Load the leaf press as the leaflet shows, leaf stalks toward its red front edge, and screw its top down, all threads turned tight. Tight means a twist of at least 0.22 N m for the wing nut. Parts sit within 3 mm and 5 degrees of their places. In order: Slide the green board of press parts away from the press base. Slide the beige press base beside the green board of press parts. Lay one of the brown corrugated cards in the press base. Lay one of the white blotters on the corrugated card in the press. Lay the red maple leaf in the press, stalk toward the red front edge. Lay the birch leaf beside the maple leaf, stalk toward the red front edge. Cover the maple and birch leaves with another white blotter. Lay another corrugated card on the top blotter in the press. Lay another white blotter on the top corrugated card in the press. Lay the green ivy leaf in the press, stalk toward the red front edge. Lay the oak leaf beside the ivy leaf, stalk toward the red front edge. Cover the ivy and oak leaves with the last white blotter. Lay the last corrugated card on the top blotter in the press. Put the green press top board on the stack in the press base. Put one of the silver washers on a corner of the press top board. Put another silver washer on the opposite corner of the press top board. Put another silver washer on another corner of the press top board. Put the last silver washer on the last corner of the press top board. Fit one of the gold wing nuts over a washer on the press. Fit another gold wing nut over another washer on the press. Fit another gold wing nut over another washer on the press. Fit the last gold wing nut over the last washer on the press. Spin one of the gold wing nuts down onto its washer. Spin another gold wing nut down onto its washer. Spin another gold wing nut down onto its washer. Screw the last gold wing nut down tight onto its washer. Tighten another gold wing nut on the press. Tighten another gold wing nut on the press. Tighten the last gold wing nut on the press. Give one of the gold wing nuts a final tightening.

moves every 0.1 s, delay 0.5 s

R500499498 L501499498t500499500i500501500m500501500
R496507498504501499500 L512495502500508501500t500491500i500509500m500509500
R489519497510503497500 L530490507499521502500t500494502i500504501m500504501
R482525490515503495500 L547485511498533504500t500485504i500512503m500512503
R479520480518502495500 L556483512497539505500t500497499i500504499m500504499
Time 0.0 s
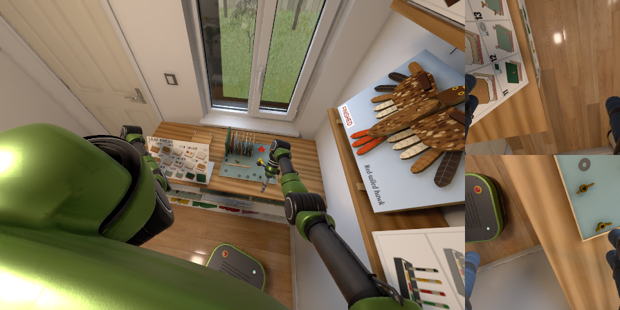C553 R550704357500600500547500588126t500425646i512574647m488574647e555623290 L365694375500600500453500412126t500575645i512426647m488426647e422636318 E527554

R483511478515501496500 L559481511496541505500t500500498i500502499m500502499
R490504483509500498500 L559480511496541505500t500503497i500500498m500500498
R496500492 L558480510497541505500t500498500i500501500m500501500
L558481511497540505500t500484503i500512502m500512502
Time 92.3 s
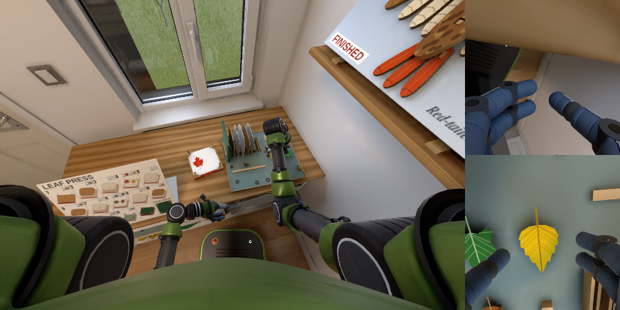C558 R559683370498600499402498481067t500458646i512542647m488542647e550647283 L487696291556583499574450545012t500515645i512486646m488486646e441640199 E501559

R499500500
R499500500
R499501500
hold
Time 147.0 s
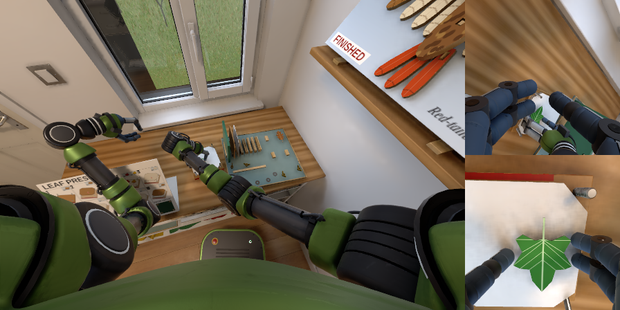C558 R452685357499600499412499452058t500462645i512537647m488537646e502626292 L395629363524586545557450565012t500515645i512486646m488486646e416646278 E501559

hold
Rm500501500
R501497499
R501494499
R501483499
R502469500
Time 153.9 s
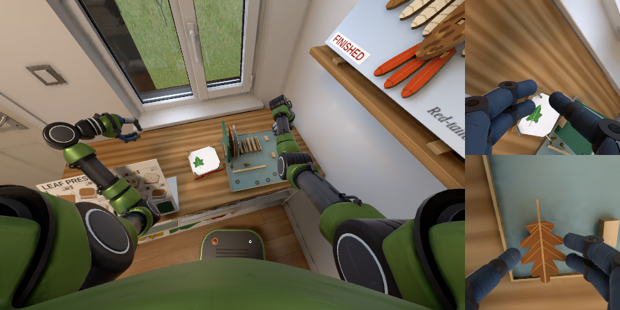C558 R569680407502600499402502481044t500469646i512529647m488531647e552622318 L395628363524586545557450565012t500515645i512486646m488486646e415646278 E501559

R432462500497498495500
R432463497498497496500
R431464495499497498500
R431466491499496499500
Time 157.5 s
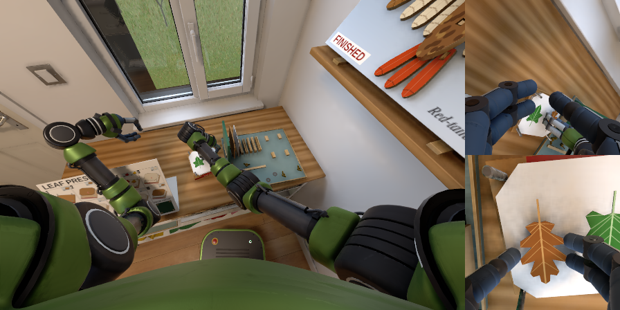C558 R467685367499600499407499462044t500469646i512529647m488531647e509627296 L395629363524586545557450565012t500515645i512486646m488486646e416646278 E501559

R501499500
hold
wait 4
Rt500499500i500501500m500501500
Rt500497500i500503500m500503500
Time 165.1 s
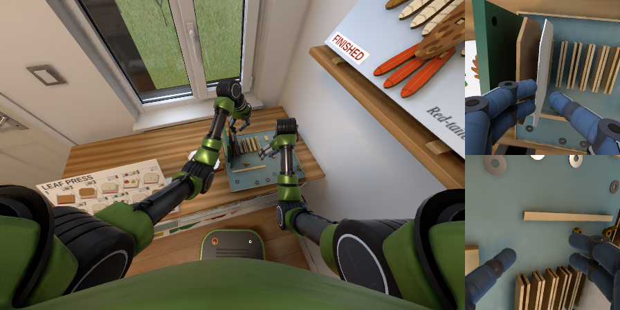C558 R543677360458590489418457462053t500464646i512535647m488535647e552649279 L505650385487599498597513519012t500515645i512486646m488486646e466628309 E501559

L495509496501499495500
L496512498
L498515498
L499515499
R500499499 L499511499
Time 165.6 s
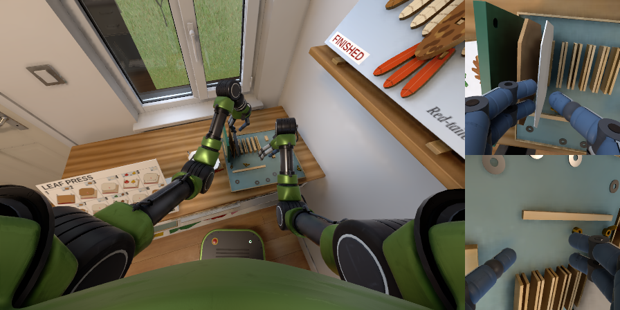C558 R543677360458590489418457462053t500464646i512535647m488535647e552649279 L504651384489599498598511519012t500515645i512486646m488486646e465629309 E501559

hold
hold
Li500499501
hold
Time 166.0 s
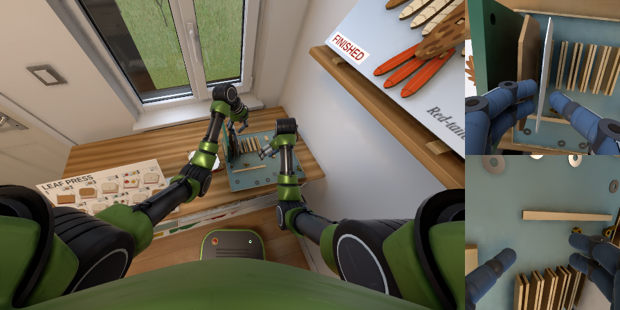C558 R543677360458590489418457462053t500464646i512535647m488535647e552649279 L504655384492600498598508520012t500515645i512486646m488486646e463632307 E501559

Li500498501m500498501
Lt500495500i500504500m500504500
hold
Li500504500m500504500
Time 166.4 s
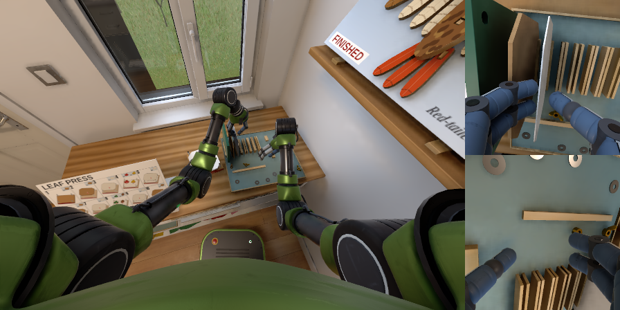C558 R543677361458590489418457462053t500464646i512535647m488535647e552649279 L504656384492600499598508520011t500515645i512487646m488487646e463632306 E501559

Lt500495500i500504500m500504500
Lt500495500i500504500m500504500
L500500499t500495500i500504500m500504500
Lt500499500i500501500m500501500
Lt500495497i500503498m500503498
Lt500492495i500506497m500506497
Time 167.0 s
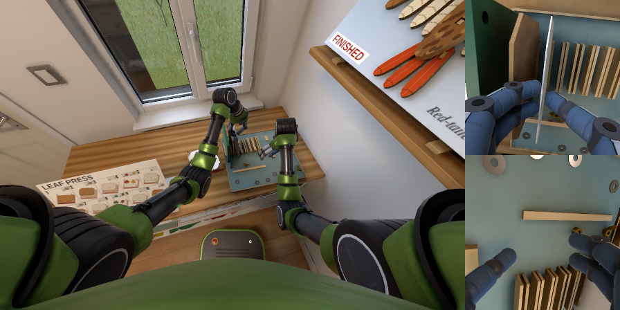C558 R543677361458590489418457462053t500464646i512535647m488535647e552649279 L503657384492600498598508520001t500509645i512492646m488491646e463632306 E501559

Lt500490494i500508496m500508496
L499494499t500491496
L499483499
L500472499501500497500
L501464499502500493500
L503461500505502491500
L504460501510503491500
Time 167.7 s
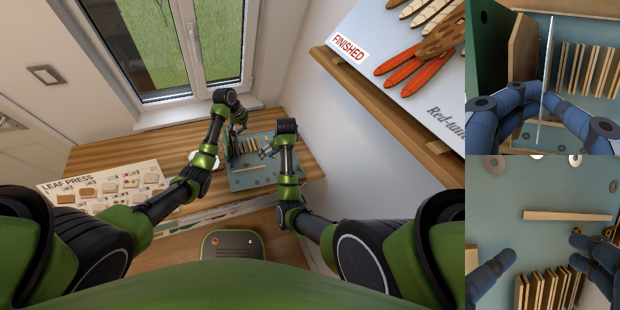C558 R543677360458590488418457462053t500464646i512535647m488535647e552649279 L503657384492600498598508520000t500507644i512493646m488493646e463632306 E501559

L504460501517506495500
L503459501523508501500
L502458500528509506500
L500457500530509509500
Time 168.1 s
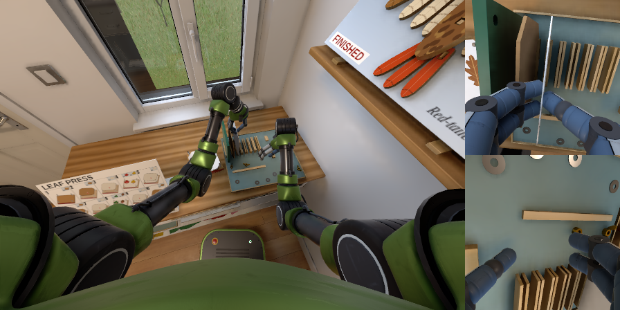C558 R543677360458590489418457462053t500464646i512535647m488535647e552649279 L504648384496600500598504520000t500507645i512493646m488493646e462630308 E501559

L497458499531508511500
L494459498532508512500
L490462496531507514500
L484467493530506517500
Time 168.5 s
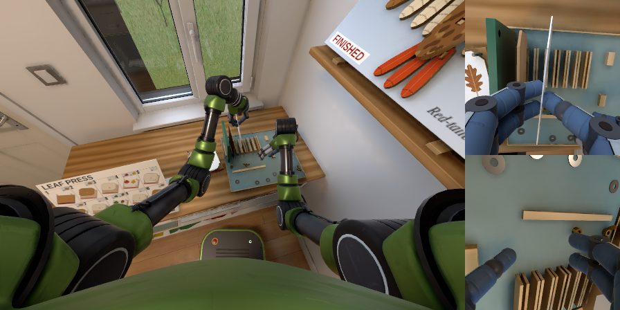C558 R543677360458590488418457462053t500464646i512535647m488535647e552649279 L505635385502598519599496513000t500507645i512493646m488493646e463632306 E501559

L476477490526505520500
L467492486522503524500
L459511482516503528500
L454528478511502530500
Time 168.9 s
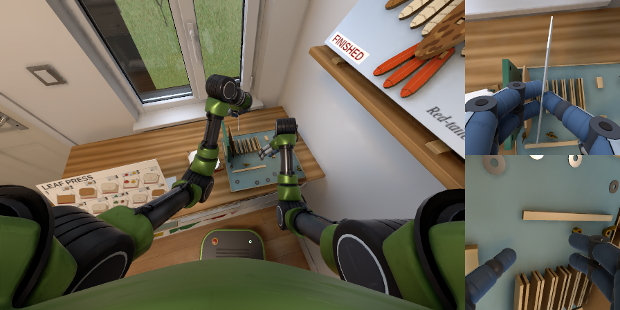C558 R543677361458590488418457462053t500464646i512535647m488535647e552649279 L504619386493582557600507502000t500507645i512493646m488493646e465635301 E501559

L453541473505503531500
L454549469501504530500
L458553465499507529500
L461554462497509528500
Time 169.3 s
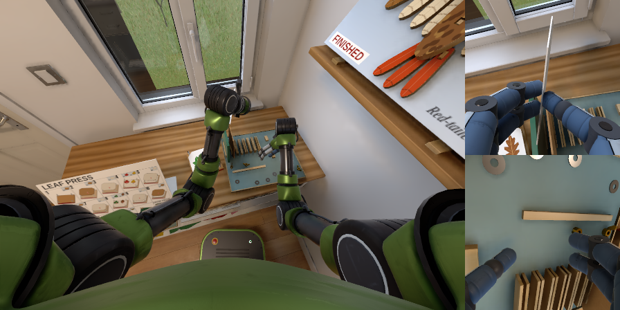C558 R543677361458590488418457462053t500464646i512535647m488535647e552649279 L496614384481562576596527502000t500507645i512493646m488493646e463642291 E501559

L468553459496511529500
L476551457494511530500
L484548457494511531500
L489546457493512531500
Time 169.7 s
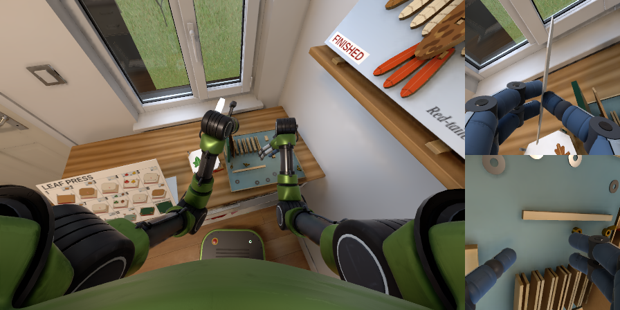C558 R543677361458590488418457462053t500464646i512535647m488535647e552649279 L478629374465546582579562499000t500507645i512493646m488493646e454651272 E501559

L490544457493513530500
L490542457492515530500
L491533464493513525500
L494520478
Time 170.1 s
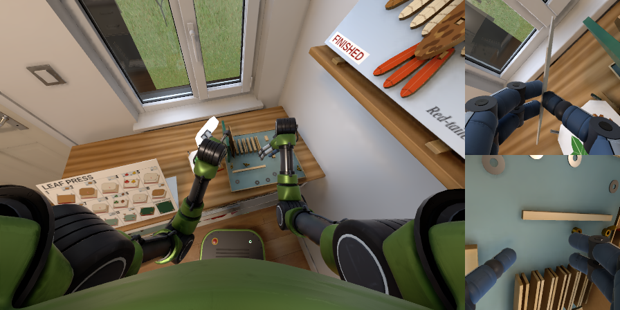C558 R544677361458590489418457462053t500464646i512535647m488535647e552649279 L469646361461537584552584487000t500507645i512493646m488493646e444654252 E501559

hold
hold
L500500499
hold
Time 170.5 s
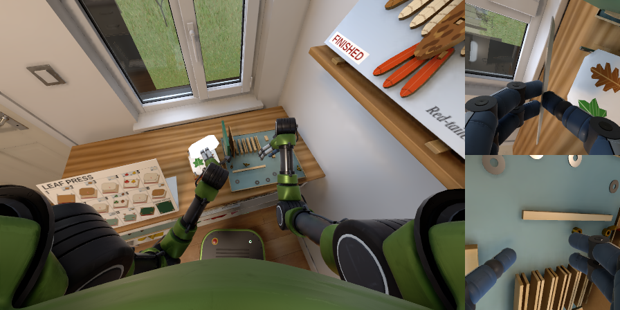C558 R543677361458590489418457462053t500464646i512535647m488535647e552649279 L466659349463531588522595476000t500507645i512493646m488493646e433653238 E501559

hold
hold
L500500500
L499502501499499501500
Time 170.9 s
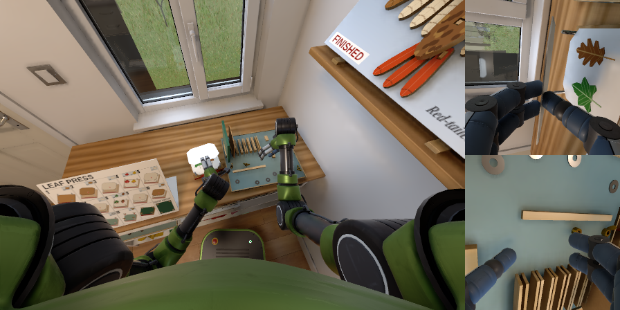C558 R543677361458590488418457462053t500464646i512535647m488535647e552649279 L465662346465530588512595472000t500507645i512493646m488493646e431653236 E501559

L499508502500499501500
L499514501501500501500
L499519501503500501500
L499522500503500501500
L500522500503500501500
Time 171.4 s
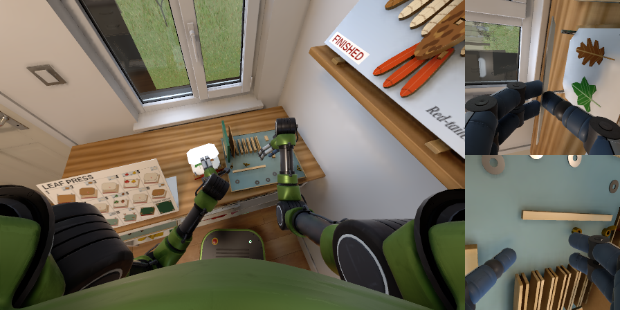C558 R544677361458590489418457462053t500464646i512535647m488535647e552649280 L465663346464530588512595472000t500507645i512493646m488493646e431653236 E501559

L500521500503500501500
L500517499
L500514498502500501500
L500512497
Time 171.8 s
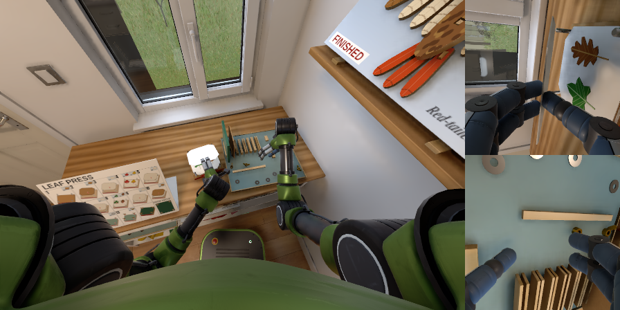C558 R544677361458590489418457462053t500464646i512535647m488535647e552649280 L465668346463528589511596474000t500507645i512493646m488493646e431653235 E501559

L500511497
L500507498
hold
hold
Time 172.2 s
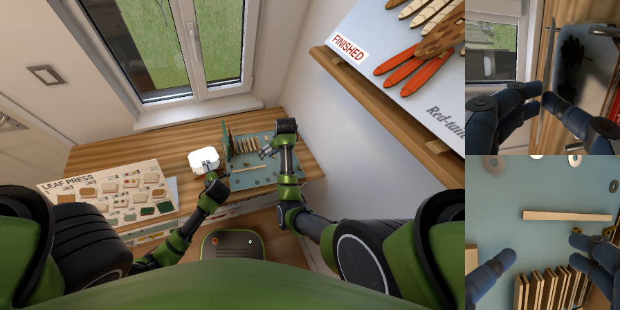C558 R544677361458590489418457462053t500464646i512535647m488535647e552649279 L465675347463525589510597477000t500507645i512493646m488493646e429652234 E501559

hold
L500501499503500501500t500494498i500506498m500506498
L500502499506500502500t500498499i500502499m500502499
L501503498508500503500t500501500i500499500m500499500
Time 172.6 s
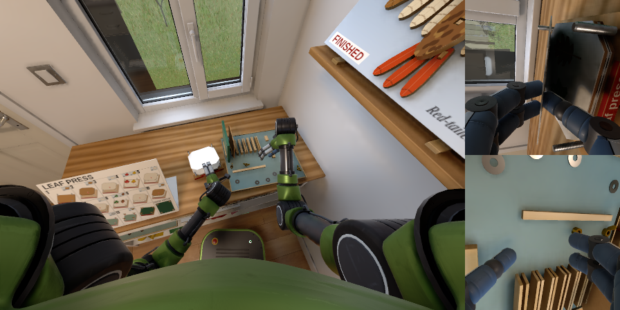C558 R544677361458590489418457462053t500464646i512535647m488535647e552649280 L465678346463525589509597477000t500507645i512493646m488493646e429652234 E501559

L501502498508500503500t500502500i500498500m500498500
L500502498508500503500t500503500i500497500m500496500
L500502498507501503500t500504500i500496500m500496500
L501502496506501503500t500505500i500495500m500496500
L503501492t500505500m500497500
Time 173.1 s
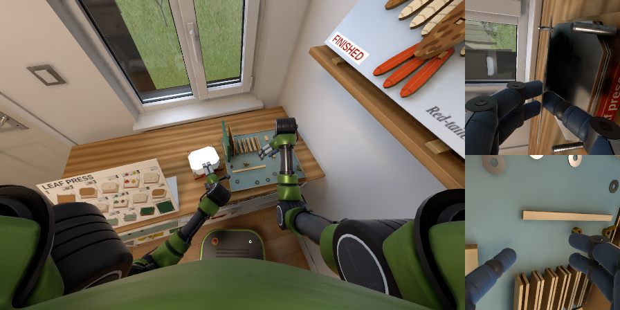C558 R544677361458590489418457462053t500464646i512535647m488535647e552649280 L465678346462519591507598482000t500508645i512492646m488492646e428652234 E501559

L505498487502500501500m500497500
L507494482500500499500
L505486483498500493500
L503477487495500485500
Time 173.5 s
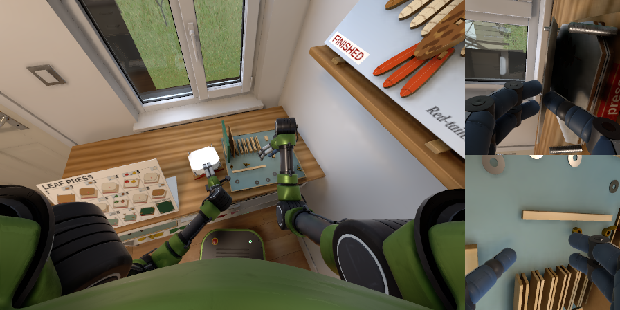C558 R544677361458590489418457462053t500464646i512535647m488535647e552649280 L465679346462511592504599489005t500511645i512489646m488489646e426652233 E501559

L499469494493499476500
L499463502492498468500
L500461512492495463500
L503461521492491462500
